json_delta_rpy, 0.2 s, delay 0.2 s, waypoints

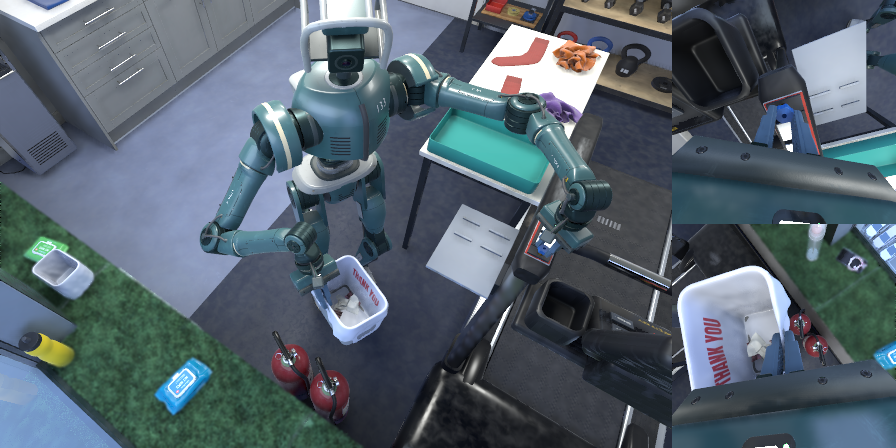R 437 -271 1024, 47 4 -88, 8 -100 0, 5. L 606 256 1140, 0 0 -100, -100 5 0, 22. Base. Camera 807 -414 1990, -50 24 -83, 46 89 -2

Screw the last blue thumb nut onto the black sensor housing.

{"right": {"position": {"x": 0.4, "y": 0.5, "z": 0.5}, "rotation": {"roll": 0.2, "pitch": -0.2, "yaw": -0.1}}, "left": {"position": {"x": 1.4, "y": -1.1, "z": -2.0}, "rotation": {"roll": -0.1, "pitch": 0.2, "yaw": -51.0}, "grip": 0.00}, "base": {"forward": 0.1, "left": -0.1, "turn_left": 0.0}}
